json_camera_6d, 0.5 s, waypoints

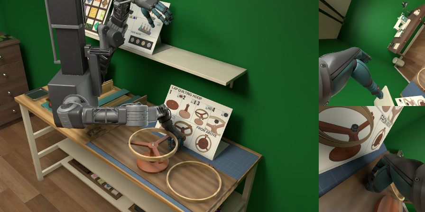R 87 239 1702, -13 97 21, 94 18 -28, 18, tips 15 23 124, 15 67 126, 7 44 70, -10 41 62. L 1 -354 1308, 54 72 43, -53 -10 84, 96, tips 15 12 123, 21 -106 124, 4 -106 125, -13 -107 122. Base. Camera 1098, 3 -86 -51
{"right": {"position": [0.087, 0.239, 1.702], "rotation": [0.306, -0.167, 0.937, 0.943, 0.185, -0.275], "gripper": 0.018, "thumb": [0.015, 0.023, 0.124], "index": [0.015, 0.067, 0.126], "middle": [0.007, 0.044, 0.070], "ring": [-0.010, 0.041, 0.062]}, "left": {"position": [0.001, -0.354, 1.308], "rotation": [-0.650, 0.683, -0.334, -0.533, -0.096, 0.841], "gripper": 0.096, "thumb": [0.015, 0.012, 0.123], "index": [0.021, -0.106, 0.124], "middle": [0.004, -0.106, 0.125], "ring": [-0.013, -0.107, 0.122]}, "base": [0.000, 0.000, 0.000]}

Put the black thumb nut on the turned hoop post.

{"right": {"position": [0.093, 0.186, 1.681], "rotation": [0.306, -0.167, 0.937, 0.943, 0.185, -0.275], "gripper": 0.003, "thumb": [0.017, 0.044, 0.118], "index": [0.018, 0.046, 0.119], "middle": [0.007, 0.044, 0.065], "ring": [-0.010, 0.042, 0.057]}, "left": {"position": [0.001, -0.354, 1.307], "rotation": [-0.650, 0.683, -0.334, -0.533, -0.096, 0.841], "gripper": 0.096, "thumb": [0.015, 0.012, 0.123], "index": [0.021, -0.106, 0.124], "middle": [0.004, -0.106, 0.125], "ring": [-0.013, -0.107, 0.122]}, "base": [0.000, 0.000, 0.000]}
